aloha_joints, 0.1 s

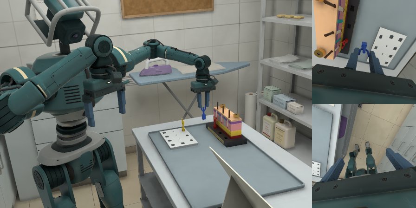R joints 97 34 -66 106 -76 115 -103, 396 -128 1229, 0 0 -100, 0 -100 0, 110. L joints 74 106 -83 105 92 -81 -31, 286 554 1032, 1 0 -100, -51 -86 0, 28. Torso joints 492. Base. Camera 1110 -698 1573, -63 70 -33, 75 65 -6
[1.298, 1.842, -1.453, 1.834, 1.606, -1.407, -0.542, 0.25, 1.684, 0.589, -1.144, 1.851, -1.325, 2.009, -1.804, 1.00, 0.492, 0.000, 0.000, 0.000]

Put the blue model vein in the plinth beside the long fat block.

[1.293, 1.800, -1.401, 1.772, 1.613, -1.453, -0.220, 0.18, 1.684, 0.589, -1.144, 1.851, -1.325, 2.009, -1.804, 1.00, 0.492, 0.000, 0.000, 0.000]
